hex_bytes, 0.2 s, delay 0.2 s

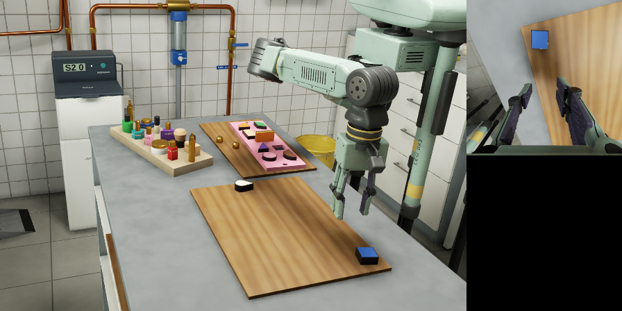R 258 470 823, 1 100 1, -99 1 -12, 44. Base. Camera 545, 2 41 91, 100 -5 0

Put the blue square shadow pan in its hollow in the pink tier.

94A7D283A80B7FC829A13800800800
